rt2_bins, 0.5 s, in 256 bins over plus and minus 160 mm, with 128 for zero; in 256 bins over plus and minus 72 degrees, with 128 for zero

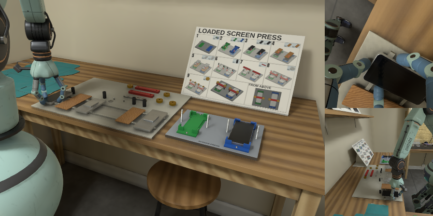R 355 262 27, -4 1 -100, 100 1 -4, 51, tips 0 -23 147, 33 19 147, -34 19 147. Base. Camera -289 -496 424, 83 37 -42, 42 -91 3

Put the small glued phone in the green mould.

0 128 128 139 128 128 128 197 128 138 124 115 121 122 142 122 122 128 128 128
